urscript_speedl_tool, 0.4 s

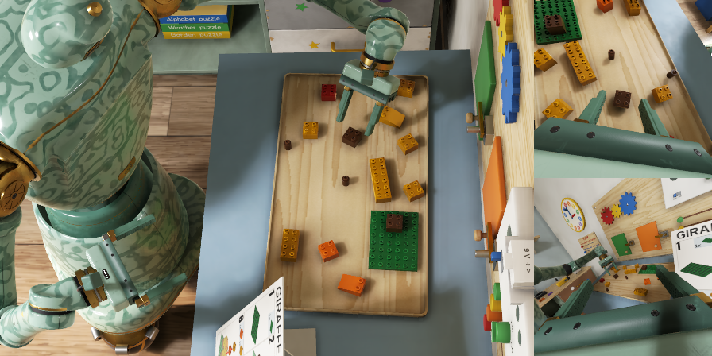R -313 1377 638, 87 7 49, 47 17 -86, 110. L 32 1584 1008, -34 79 -52, -83 0 55, 58. Base. Camera 2356, -8 87 49, 100 10 0

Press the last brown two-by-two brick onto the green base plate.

speedl(in_tool([0.000, 0.000, 0.000, 0.00, 0.00, 0.00]), a=5) # right
rq_move(0) # right
speedl(in_tool([-0.004, 0.007, 0.045, 0.02, 0.00, 0.01]), a=5) # left
rq_move(149) # left
set_base([0.000, 0.000, 0.000])
